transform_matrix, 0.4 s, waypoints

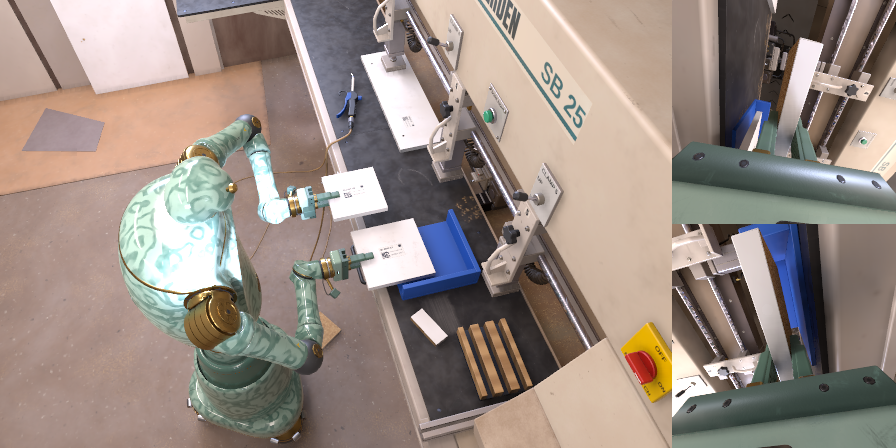R 498 11 951, 100 2 -2, -2 0 -100, 18. L 443 225 1010, 100 1 -1, 1 0 100, 18. Base. Camera 255 -829 2379, 10 57 -82, 97 -22 -4
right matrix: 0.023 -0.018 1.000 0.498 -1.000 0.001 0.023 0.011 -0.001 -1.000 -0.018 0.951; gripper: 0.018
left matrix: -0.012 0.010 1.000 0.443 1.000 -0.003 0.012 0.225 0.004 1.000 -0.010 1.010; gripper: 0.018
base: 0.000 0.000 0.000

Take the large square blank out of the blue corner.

right matrix: 0.024 0.004 1.000 0.498 -1.000 0.001 0.024 0.010 -0.001 -1.000 0.004 0.952; gripper: 0.000
left matrix: -0.012 0.001 1.000 0.442 1.000 -0.004 0.012 0.224 0.004 1.000 -0.001 1.011; gripper: 0.000
base: -0.004 0.001 0.015
